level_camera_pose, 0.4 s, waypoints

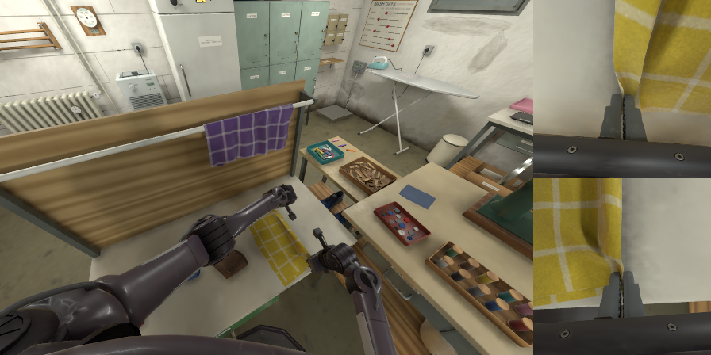R 178 725 271, -19 92 33, 87 0 50, 2. L 29 725 531, -24 88 41, -87 0 -50, 2. Base. Head 9 45. Camera 1550, 0 71 71, 100 0 0
R544681318481592533587500550002 L507681383476588541413500450002 B500500500 E500500

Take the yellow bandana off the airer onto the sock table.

R545681318481593533587500550003 L508682383477588541413500450003
